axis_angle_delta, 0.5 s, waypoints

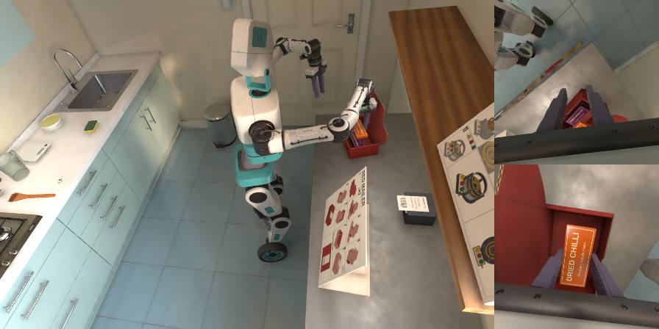R 540 -18 120, 0 -1 -100, -100 -1 0, 54. L 386 192 226, 10 -14 -98, 71 71 -3, 40. Base. Camera 66 -1202 1279, -8 67 -73, 98 -7 -17

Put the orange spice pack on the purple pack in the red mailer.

right position: 0.0 1.0 -0.8; rotation: 0.74 -0.67 -0.05 0.4; gripper: 5.0
left position: 0.0 -0.1 0.0; rotation: 0.69 0.71 -0.14 0.2
base: 0.0 0.0 0.0
